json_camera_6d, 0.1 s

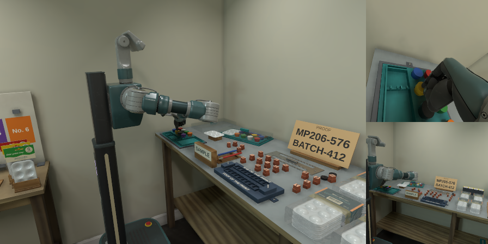R -37 51 1568, -1 84 54, 6 -53 84, 0, tips 21 44 80, 17 47 124, 6 44 74, -10 40 66, -22 39 60. Base. Camera 488, -4 -97 -25
{"arm": {"position": [-0.037, 0.051, 1.568], "rotation": [-0.998, -0.044, 0.045, 0.062, -0.534, 0.843], "gripper": 0.000, "thumb": [0.021, 0.044, 0.080], "index": [0.017, 0.047, 0.124], "middle": [0.006, 0.044, 0.074], "ring": [-0.010, 0.040, 0.066], "little": [-0.022, 0.039, 0.060]}, "base": [0.000, 0.000, 0.000]}

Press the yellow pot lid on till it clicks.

{"arm": {"position": [-0.037, 0.065, 1.570], "rotation": [-0.998, -0.047, 0.052, 0.069, -0.511, 0.857], "gripper": 0.000, "thumb": [0.021, 0.044, 0.080], "index": [0.017, 0.049, 0.125], "middle": [0.006, 0.043, 0.075], "ring": [-0.010, 0.040, 0.066], "little": [-0.022, 0.039, 0.060]}, "base": [0.000, 0.000, 0.000]}
